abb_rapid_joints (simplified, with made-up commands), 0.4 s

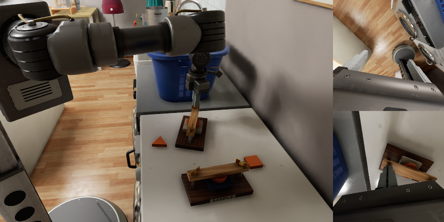R joints 93 30 -109 83 -73 5 164, 580 -274 953, 0 0 -100, -36 -93 0, 2. L joints -18 140 17 100 -70 44 124, 445 480 1266, 0 0 -100, 0 -100 0, 110. Torso joints 806. Base. Camera -47 -789 1450, 56 62 -55, 74 -67 -1
T_ROB_R: MoveAbsJ [93.4,30.3,-108.7,83.0,-73.5,4.8,164.3], v10, fine, tool0;
T_ROB_R: g_MoveTo 2.3;
T_ROB_L: MoveAbsJ [-18.1,140.2,17.3,100.0,-70.3,44.4,124.4], v10, fine, tool0;
T_ROB_L: g_MoveTo 110.0;
Set_torso [806.0];
Set_base [0.0,0.0,0.0];

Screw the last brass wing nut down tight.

T_ROB_R: MoveAbsJ [93.4,30.2,-108.8,83.0,-73.5,4.8,164.3], v10, fine, tool0;
T_ROB_R: g_MoveTo 43.4;
Set_base [0.1,0.0,0.0];
